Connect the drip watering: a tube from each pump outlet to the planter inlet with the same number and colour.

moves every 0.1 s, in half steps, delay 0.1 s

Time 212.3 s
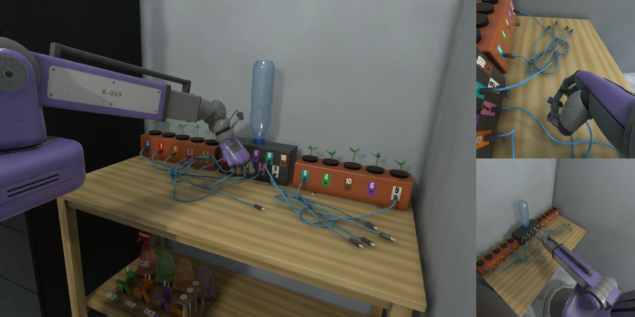C517 R508590508514587548561531427000t518537605i520557603m507532570r493528563l483531556e465534483

R472490548503460503500t502512492i501489493
R475492551504460505500t502513491i502488492
R479498562504460505500t502512492i502489493
R486504570504462505500t502515490i502486490
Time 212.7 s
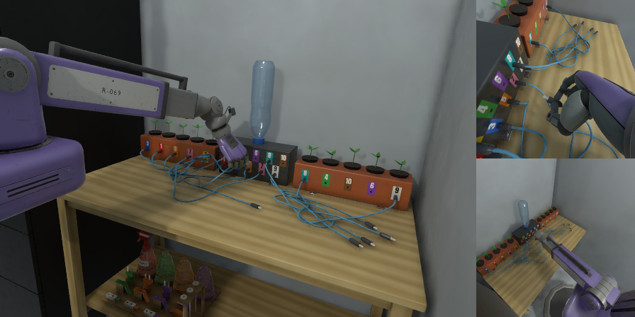C517 R502589518497586551578534447000t519537605i520557603m507532570r493528563l483531556e464533486

R496512563503474503500t503517488i504485489
R505514547501486502500t503520486i504483487
R506512525
Rt502515490i503486491r499500499l500500499
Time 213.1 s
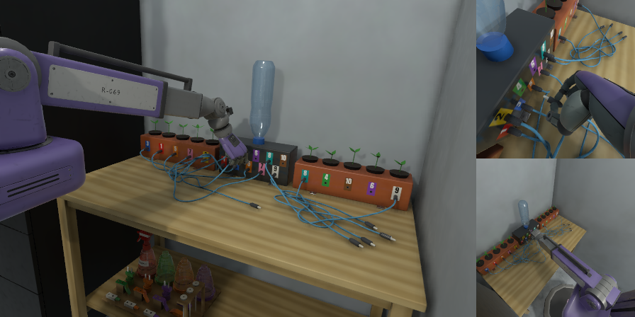C517 R501591530487586550585536461000t519537605i519556603m507532569r493528563l483531556e467535493

Rt502512492i502489493
Rl501500500
hold
hold
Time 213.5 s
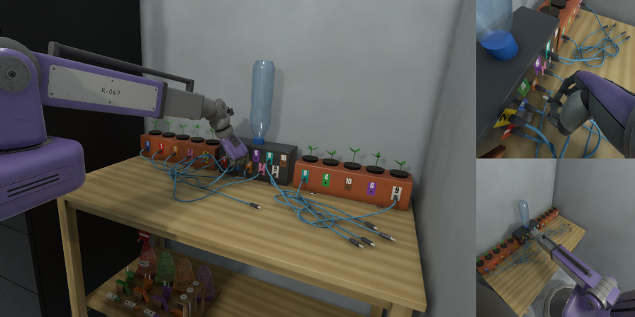C517 R501592530487586550585536461000t519536605i521557603m507532569r492528562l483531556e467535493

R508494516499494503500
R515492533495490504500
R519494538494492502500
R515498531
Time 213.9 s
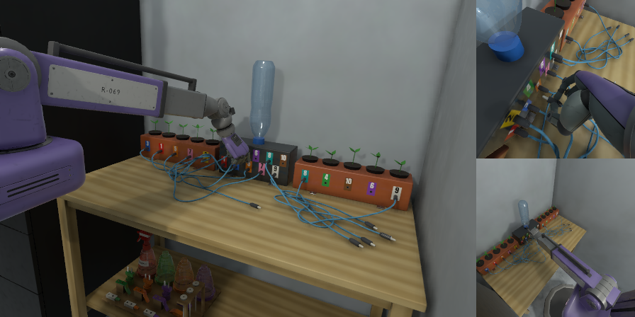C517 R503591534484586548586536464000t519536605i521557603m507532569r492528563l483531556e471534499

R509498520
R506498513
R505498509
R505498509
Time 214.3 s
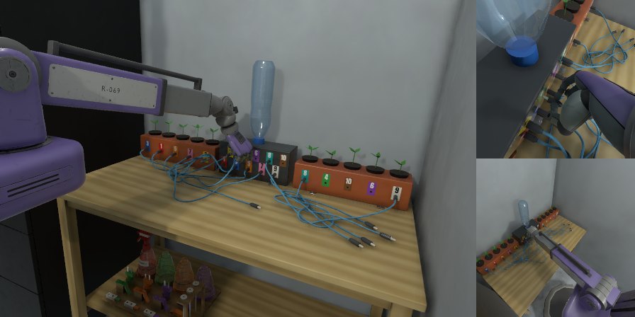C517 R505591539484587547586536464000t519536605i521557603m507532569r492528563l483531556e473534502

hold
Rt503515490i501486490r500501500l501500501
R501498502t504517488i502484488
Rt504520486i503482486
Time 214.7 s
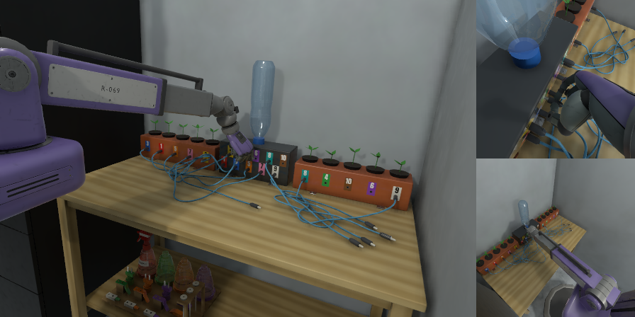C517 R505591539484587547586536464000t519537605i520557603m507532569r492529563l483531556e473534503

Rt505522484i504481484
Rt505524481i505479482
Rt505526479i506479481
hold
